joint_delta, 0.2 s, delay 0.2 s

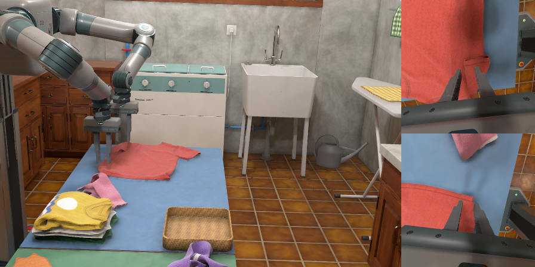R joints 82 53 -123 128 -121 63 -1, 407 -275 843, 0 0 -100, -100 7 0, 29. L joints 83 9 -119 110 -108 65 16, 442 -20 847, 0 0 -100, -100 0 0, 36. Torso joints 811. Base. Camera 756 -1936 1476, 1 95 -30, 100 0 3

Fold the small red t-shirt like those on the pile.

R447480498451460471502500 L459490482459468483492500 B500500500
